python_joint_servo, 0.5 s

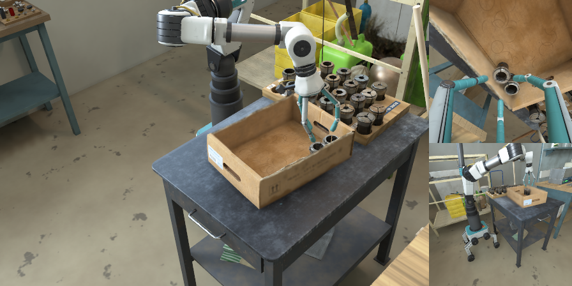R joints 129 48 -117 99 102 -71 -59, 705 -268 923, 22 9 -97, -26 97 3, 68, tips 0 -41 199, 35 20 199, -35 20 199. Torso joints 224. Base. Camera 1325 -1201 1771, -60 50 -62, 68 73 -8
arm.servo_j([2.255, 0.845, -2.049, 1.729, 1.788, -1.231, -1.021])
arm.gripper.move(0.068)
arm.move_thumb(0.000, -0.041, 0.199)
arm.move_index(0.035, 0.020, 0.199)
arm.move_middle(-0.035, 0.020, 0.199)
torso.move(0.224)
base.move(0.000, 0.000, 0.000)

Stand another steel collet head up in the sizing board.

arm.servo_j([2.238, 0.848, -2.056, 1.734, 1.766, -1.214, -1.016])
arm.gripper.move(0.069)
arm.move_index(0.035, 0.019, 0.199)
